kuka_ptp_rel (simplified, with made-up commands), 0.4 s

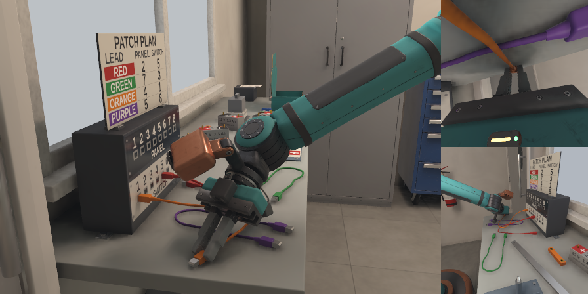R joints -5 -7 127 65 45 -97, 622 194 16, 40 68 -61, -86 51 0, 14. Camera 526 750 349, 11 -95 -27, -99 -11 -2

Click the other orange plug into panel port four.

PTP_REL {A1 0.81, A2 -2.77, A3 -2.10, A4 -4.38, A5 -2.33, A6 9.51}
GRIP(0.0)
